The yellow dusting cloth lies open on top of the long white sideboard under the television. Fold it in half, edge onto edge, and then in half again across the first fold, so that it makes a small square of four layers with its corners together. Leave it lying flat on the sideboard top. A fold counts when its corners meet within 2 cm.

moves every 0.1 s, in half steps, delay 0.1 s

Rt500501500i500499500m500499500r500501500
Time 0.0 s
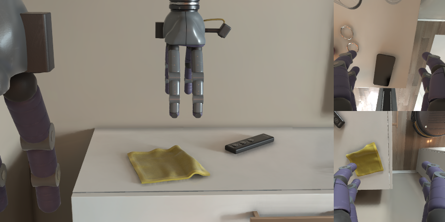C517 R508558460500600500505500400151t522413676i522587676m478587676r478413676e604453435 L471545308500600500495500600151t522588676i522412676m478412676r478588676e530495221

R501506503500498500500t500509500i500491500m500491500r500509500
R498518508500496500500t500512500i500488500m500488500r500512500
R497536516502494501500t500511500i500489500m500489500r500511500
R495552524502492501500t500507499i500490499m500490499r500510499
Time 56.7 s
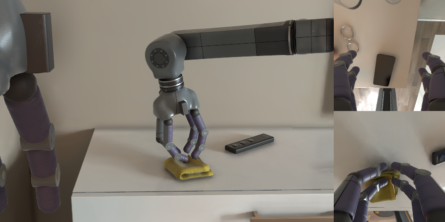C517 R512605498521597509590477537008t522486676i522513676m478514676r478487676e597522457 L471545308500600500495500600151t522588676i522412676m478412676r478588676e530495221

Rt500505498i500492497m500492497r500508497
Rt500508497i500488495m500487495r500513495
Rt500498502i500505502m500503502r500497502
Rr500496502
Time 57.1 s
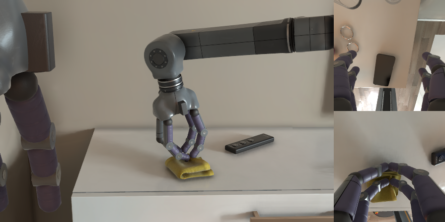C517 R513605499521597509590477537000t522491674i522506673m478510674r478491674e596522457 L471545308500600500495500600151t522588676i522412676m478412676r478588676e530495221

Rm500504502r500495502
Rm500502501
Rt500499500m500500499
Rt500503500i500498500m500496499r500500501
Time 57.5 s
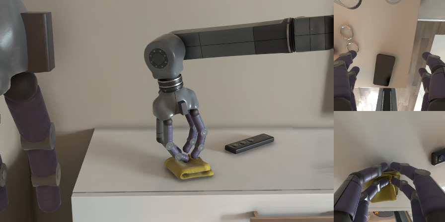C517 R513605499521597509590477537005t522488676i522512676m478513677r478488676e596522457 L471545308500600500495500600151t522588676i522412676m478412676r478588676e530495221

R499500497497500507500t500505500i500495500m500494500r500504500
R499500497492500516500t500505500r500505500
R504500502491500520500t500505500i500495500m500495500r500506500
R504500502493500519500t500506500i500495500m500493499r500506500
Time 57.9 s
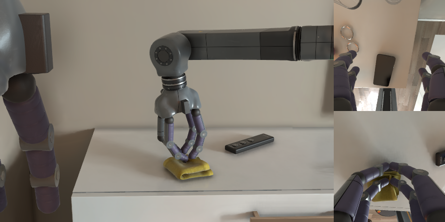C517 R512605498513599505591486538000t522492676i522509676m478510677r478490677e600528456 L470545308500600500495500600151t522588676i522412676m478412676r478588676e530495221

R502500501497500512500i500494500m500492499r500508499
Rt500504498i500495498m500494497r500506497
Rt500513493i500482491m500481491r500519491
R500500500t500523488i500468482m500467482r500533482
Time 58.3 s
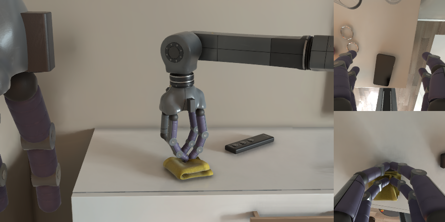C517 R512605498506600503592493539000t522494677i522509678m478510678r478491678e606534455 L471545308500600500495500600151t522588676i522412676m478412676r478588676e530495221

R502492501496500509500t500531482i500457472m500456472r500544472
R506484501492500523500t500530482
R508480502489500528500m500457472
R505476503487500527500r500540473
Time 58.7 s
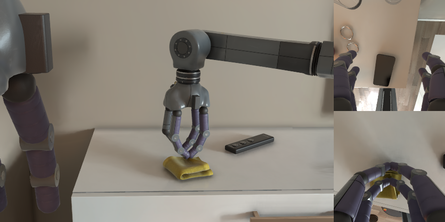C517 R512603499495600498592505539000t522496676i522508677m478506676r478494676e610539454 L470545308500600500495500600151t522588676i522412676m478412676r478588676e530495221

R502482501491500518500
R500494500
hold
R500500500500500500500
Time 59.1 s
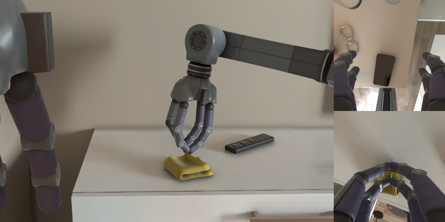C517 R512599499484599493591517538000t522496676i522508677m478506676r478494676e615545451 L471545308500600500495500600151t522588676i522412676m478412676r478588676e530495221

hold
hold
hold
hold
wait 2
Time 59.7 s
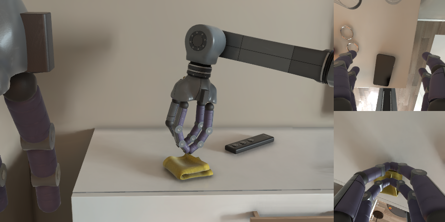C517 R512600499484599493591517538000t522496676i522508677m478506676r478494676e615545451 L471545308500600500495500600151t522588676i522412676m478412676r478588676e530495221

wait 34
R507494499494500513500
R517490501490500526500
R525496503488500530500
R525502503488500530500
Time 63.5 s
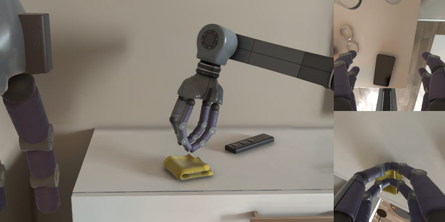C517 R514598499472595489588530537000t522496676i522508677m478506676r478494676e619549448 L470545308500600500495500600151t522588676i522412676m478412676r478588676e530495221

R521508501489500528500
R519514502489500523500
R515516501491500520500t500498499i500498499m500500499r500499499
R511516501492500516500t500497499i500499499m500501499
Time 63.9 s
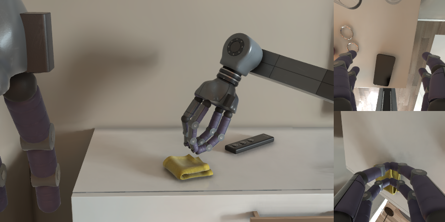C517 R518600499454586481580550534000t522496676i522508677m478506676r478494676e625559441 L471545308500600500495500600151t522588676i522412676m478412676r478588676e530495221

R507510499496500509500m500501499r500499499
Rt500507496i500489494m500489494r500511494
Rt500504498i500494497m500494497r500506497
Ri500495498m500495498r500505498
R498498499501500498500t500503499r500504499
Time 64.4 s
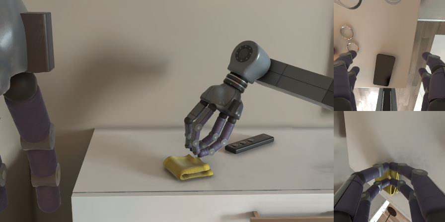C517 R519602499449583478577556532000t522492675i522507676m478508675r478493675e627563438 L471545308500600500495500600151t522588676i522412676m478412676r478588676e530495221

R496492500506500487500t500498499i500501499m500501499r500499499e492486512
R492486498513500473500t500489500i500510500m500510500r500490500e485466526
R487484498514500467500t500484500i500516500m500516500r500484500
R486488498514500465500i500515501r500485501
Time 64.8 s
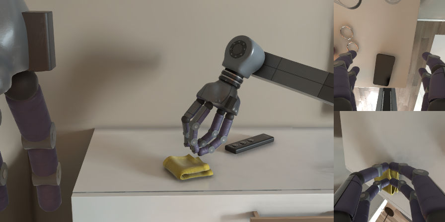C517 R519600499457589482582546535002t522489675i522510675m478510675r478490675e625559441 L471545308500600500495500600151t522588676i522412676m478412676r478588676e530495221

R485490499515500463500r500491501
R483494499514500465500i500503500r500497500
R484496497514500467500
R486498496514500467500t500501501i500499500m500500501
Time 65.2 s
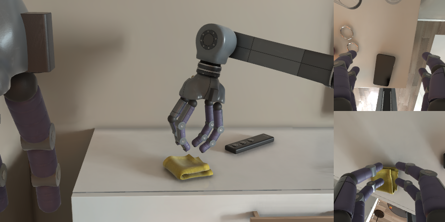C517 R516599499483598493591518538029t522476675i522524676m478524676r478476676e618546450 L471545308500600500495500600151t522588676i522412676m478412676r478588676e530495221

R486498498513500468500m500499500r500501500
R487500498513500473500t500501500m500499500
R494498499508500484500t500501500i500499500m500499500
Rm500499500
